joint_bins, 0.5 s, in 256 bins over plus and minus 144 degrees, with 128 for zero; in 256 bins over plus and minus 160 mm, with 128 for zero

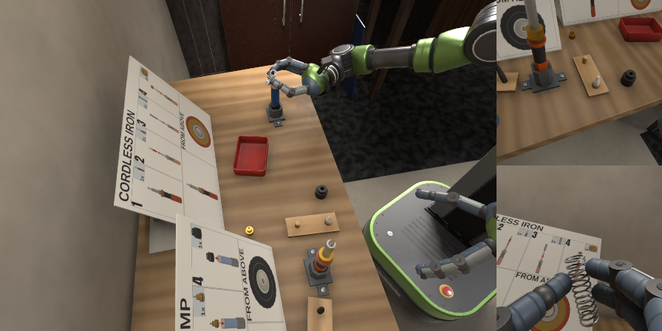R joints 66 -1 67 96 -84 -50, 442 -547 181, 88 -36 32, -45 -84 31, 13, tips 0 -15 146, 12 14 147, -12 17 146. L joints -17 -9 104 63 -81 35, 459 -58 167, 55 -61 -57, -75 -66 0, 126, tips 0 75 145, 12 -74 147, -12 -74 147. Torso joints 716. Camera 786 -54 682, -23 -50 -84, -84 53 -9

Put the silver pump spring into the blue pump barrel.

123 123 134 139 141 140 1 128 129 127 128 128 128 128 128 127 128 128 128 128 128 128 255 128 128 128 128 128 128 128 128 128 128
